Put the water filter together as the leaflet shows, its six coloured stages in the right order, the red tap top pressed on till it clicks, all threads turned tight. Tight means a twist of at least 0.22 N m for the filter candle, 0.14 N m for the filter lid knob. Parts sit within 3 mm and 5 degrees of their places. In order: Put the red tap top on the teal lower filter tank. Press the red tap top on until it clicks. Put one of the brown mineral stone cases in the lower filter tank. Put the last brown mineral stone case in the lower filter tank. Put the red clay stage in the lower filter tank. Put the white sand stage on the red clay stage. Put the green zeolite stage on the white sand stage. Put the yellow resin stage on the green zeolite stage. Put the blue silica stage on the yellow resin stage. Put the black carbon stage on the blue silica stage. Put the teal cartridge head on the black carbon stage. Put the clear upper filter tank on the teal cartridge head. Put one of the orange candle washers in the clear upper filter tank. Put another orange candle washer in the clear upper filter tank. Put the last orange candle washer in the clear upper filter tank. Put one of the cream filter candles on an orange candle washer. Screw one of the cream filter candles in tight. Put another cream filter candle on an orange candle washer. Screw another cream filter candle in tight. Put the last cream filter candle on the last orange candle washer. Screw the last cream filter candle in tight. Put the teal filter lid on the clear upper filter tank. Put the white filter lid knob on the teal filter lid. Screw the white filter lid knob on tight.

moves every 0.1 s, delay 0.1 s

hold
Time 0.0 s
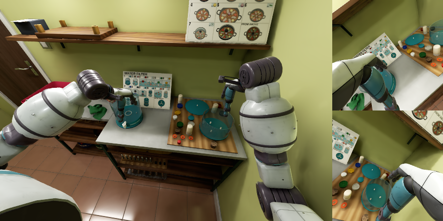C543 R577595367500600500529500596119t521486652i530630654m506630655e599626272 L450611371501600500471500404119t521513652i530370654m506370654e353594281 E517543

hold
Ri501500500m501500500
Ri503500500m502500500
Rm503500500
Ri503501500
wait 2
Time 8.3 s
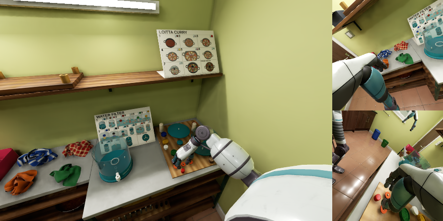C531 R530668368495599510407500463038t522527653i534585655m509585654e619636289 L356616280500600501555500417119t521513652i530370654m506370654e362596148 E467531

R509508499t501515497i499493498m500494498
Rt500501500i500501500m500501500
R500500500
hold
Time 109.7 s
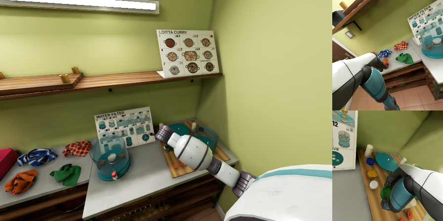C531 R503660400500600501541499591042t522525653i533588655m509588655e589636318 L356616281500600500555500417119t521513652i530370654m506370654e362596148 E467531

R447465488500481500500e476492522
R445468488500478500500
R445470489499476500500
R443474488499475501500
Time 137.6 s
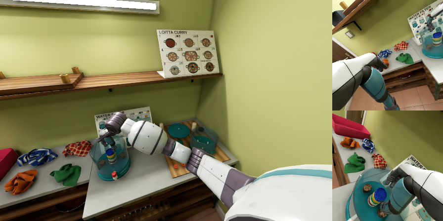C531 R417637381499600502422498562060t521518653i534598654m509598655e543623340 L356616281501600501555500417119t521513652i530370654m506370654e362596148 E467531

R541476521499509499500
R549486525499512499500
R554492528500514500500
R557499529500515500500e542496499
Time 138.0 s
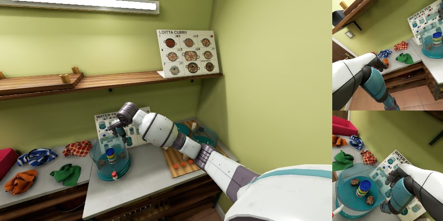C531 R437630392499600501433499575060t521518653i534598654m509598655e557621342 L356616281501600501555500417119t521513652i530370654m506370654e362596148 E467531

R557503529500516499500
R557506530500517499500
R557510529500518499500
R556511529500519500500
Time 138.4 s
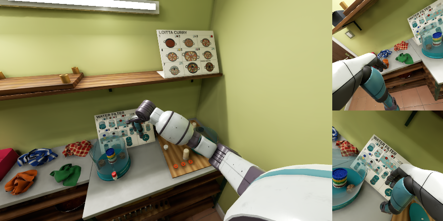C531 R462632405499600501455499589060t521518653i534598654m509598655e574620340 L356616281501600501555500417119t521513652i530370654m506370654e362597148 E467531

R556510529500519500500
R556510529500519499500e529496494
R556510529500520499500e527495494
R556511529500520499500e523496493
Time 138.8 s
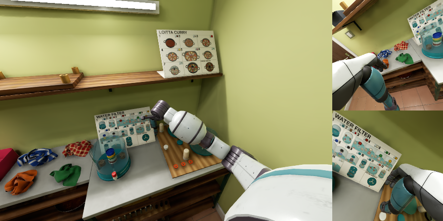C531 R487637418499600501483499598060t521518653i534598654m509598655e587619336 L356616281501600501555500417119t521513652i530370654m506370654e362596148 E467531

R555509529500520499500e520496494
R555510529501520499500e518496495
R555511529501520499500e516496495
R556510529500520499500
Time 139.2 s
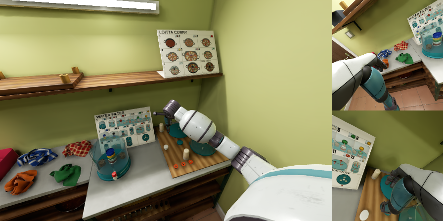C531 R511641431499600501513499599060t521518653i534598654m509598655e596617334 L356616281501600501555500417119t521513652i530370654m506370654e362596148 E467531

R556510529500519499500
R556511528500519499500
R555510529501519499500
R555511529501518499500e507493502
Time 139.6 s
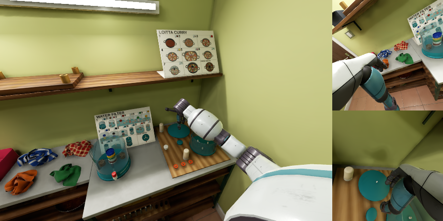C531 R536645444500600501541500591060t521518653i534598654m509598655e599616333 L356616281501600501555500417119t521513652i530370654m506370654e362596148 E467531

R555513529500516499500
R555515529500515500500
R554518528501515500500
R552522527501514499500
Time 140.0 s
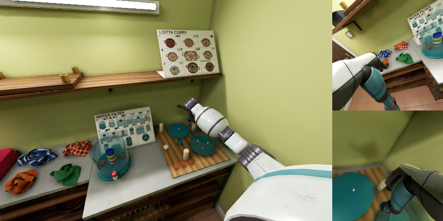C531 R560652456499600500562500579060t521518653i534598654m509598655e601613334 L356616281500600501555500417119t521513652i530370654m506370654e362596148 E467531

R548527526501512499500
R539532521501508499500e494497505
R528533515501505499500
R516529509501503499500
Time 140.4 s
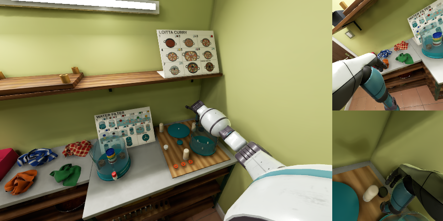C531 R578664466500600500572500570060t521518653i534598654m509598655e598612337 L355616281500600501555500417119t521513652i530370654m506370654e362596148 E467531

R506524503
R500513501
hold
hold
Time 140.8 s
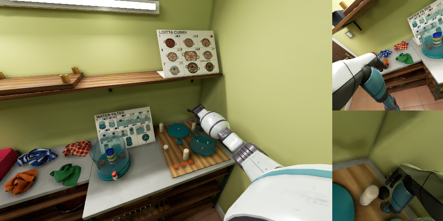C531 R580671467500600501572499569060t521518653i534598654m509598655e596614337 L356616281500600501555500417119t521513652i530370654m506370654e362596148 E467531

hold
hold
R503506504
R506511508
R505515508
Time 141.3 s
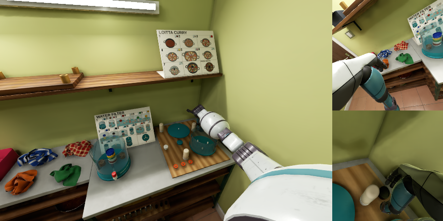C530 R581672468500600501572499569060t521518653i534598654m509598655e594613338 L356616281500600501555500417119t521513652i530370654m506370654e362597148 E467531

R503516505
R502516502
R501512500
R500506500
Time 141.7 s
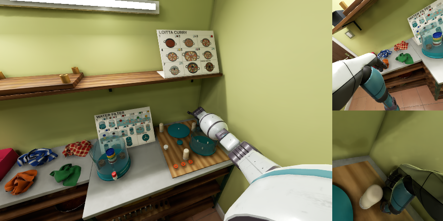C531 R582679470500600500572500569060t521518653i534598654m509598655e591614338 L356616281500600500555500417119t521513652i530370654m506370654e362597148 E467531

R500503500
hold
hold
hold
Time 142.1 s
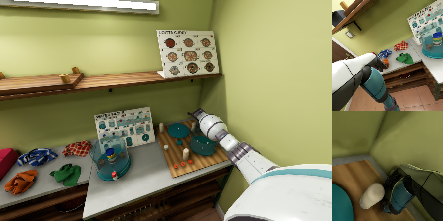C531 R582680470500600501572499569060t521518653i534598654m509598655e591615338 L356616281500600501555500417119t521513652i530370654m506370654e362597148 E467531

Rt500503500i500498500m500498500
Rt500506500i500495500m500495500
Rm500495500
Rt500504500i500495500m500495500
Rt500504500i500495500m500495500
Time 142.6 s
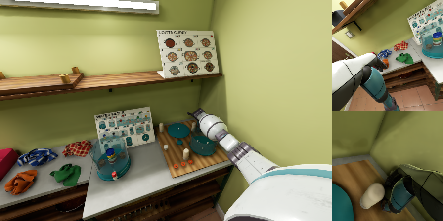C531 R582680470500600501572499569049t521523653i534593654m509593655e591615338 L356616281500600501555500417119t521513652i530370654m506370654e362597148 E467531

Ri500495500m500495500
Rt500499500i500495500m500499500
Ri500495500
Rt500501500i499500500m500499500
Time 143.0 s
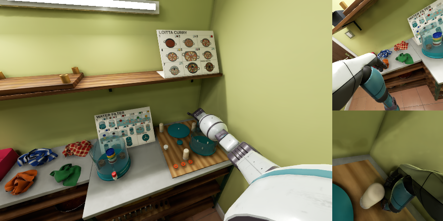C531 R582680470500600501572499569046t521523653i534588655m509590655e591615338 L356616281500600501555500417119t521513652i530370654m506370654e362597148 E467531

R500499500t501507499i499500500m500497499
R500493500t501511498i499498499m500495498
R500486500t501512498i500496499m500494498
R500474500i500495499
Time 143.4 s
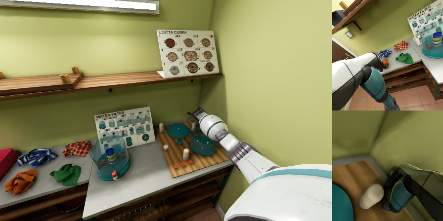C531 R582677470500600501572499569043t522526653i533588654m509590654e592614338 L356616281501600501555500417119t521513652i530370654m506370654e362597148 E467531

R499464499t500510499
R496456497e514489502
R489455493499498500500
R478457488499496500500
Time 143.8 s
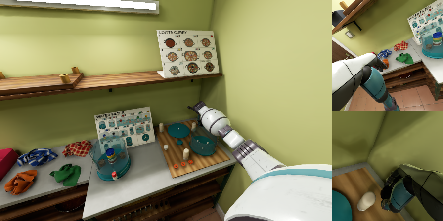C531 R580659468501600501572499570043t522526653i534588654m509589654e598610338 L356616281501600500555500417119t521513652i530370654m506370654e362596148 E467531

R466461483499493500500
R457468478499491500500
R450474474499489500500e504502496
R446480472499487500500e502503496
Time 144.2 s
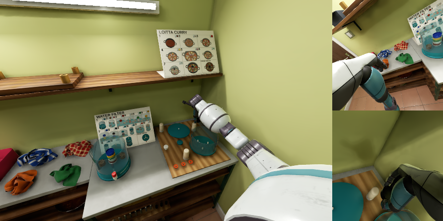C531 R562645459501600501562498578043t522526653i534588654m509589654e601610337 L356616281501600500555500417119t521513652i530370654m506370654e362596148 E467531

R445486471499486501500e499505496
R443491470499485501500e496508496
R443493470499484500500e494508498
R443495470499483500500e492508499
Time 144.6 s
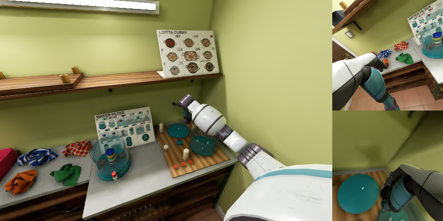C531 R538640446501600502543498590043t522526653i534588654m509589654e600613335 L356616281501600500555500417119t521513652i530370654m506370654e362596148 E467531

R442495471499482501500e490507500
R442495470499481501500e488507501
R443495470499481501500e486507501
R442496470499481501500e484507503
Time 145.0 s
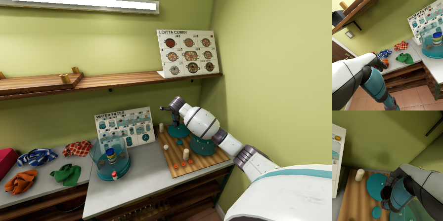C531 R514637433501600501518499598043t522526653i534588654m509589654e595616335 L356616281501600500555500417119t521513652i530370654m506370654e362596148 E467531

R442495471499481501500e482506504
R443497470499481500500e480506504
R442495470500481501500e478505505
R442495470500481501500
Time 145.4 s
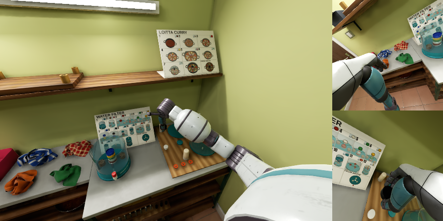C531 R489635420501600502489499599043t522526653i534588654m509589654e586619337 L356616281500600500555500417119t521513652i530370654m506370654e362596148 E467531

R443496470499481501500
R443494471499481501500
R443496470499482500500
R443496470500483500500
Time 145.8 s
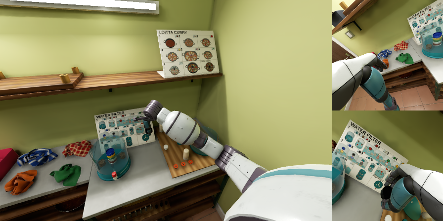C531 R464633406501600501462500593043t522526653i534588654m509589654e573621340 L356616281500600500555500417119t521513652i530370654m506370654e362596148 E467531

R443494471500483501500e466501507
R444494471499484501500e465500506
R444494470499485501500e462500504
R444495470500486501500e460500503
